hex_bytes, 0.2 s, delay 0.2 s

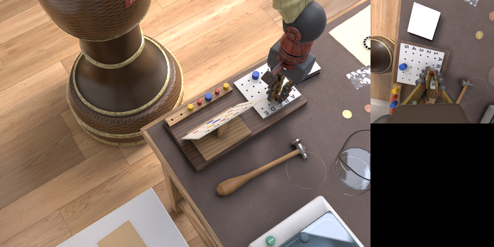R 207 905 525, -1 100 0, 74 1 -67, 9. Camera 970, -3 90 44, 100 3 0

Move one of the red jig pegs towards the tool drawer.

7FF7FF81D800800800F2A
